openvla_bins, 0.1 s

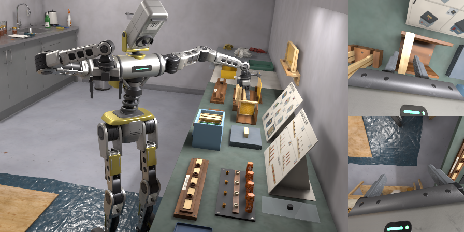R -294 -87 1615, -6 94 34, 99 3 10, 110. L 483 -123 2417, 18 94 30, -18 33 -93, 40. Base. Camera 810, 6 -94 -34

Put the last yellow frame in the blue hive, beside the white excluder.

128 128 128 128 128 128 255 128 132 130 128 128 128 93 128 128 128
